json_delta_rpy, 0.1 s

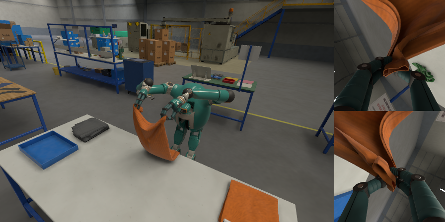R 699 -106 455, 85 23 -46, 31 48 82, 0, tips 0 -3 141, 12 6 145, -12 5 145. L 705 105 447, 86 -23 -46, -32 47 -83, 0, tips 0 8 145, 12 -2 145, -12 -3 148. Base. Camera 1418 522 909, -78 -44 -45, -51 86 5

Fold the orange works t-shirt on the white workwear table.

{"right": {"position": {"x": 6.3, "y": -0.6, "z": -6.6}}, "left": {"position": {"x": 5.8, "y": -0.5, "z": -6.0}}}
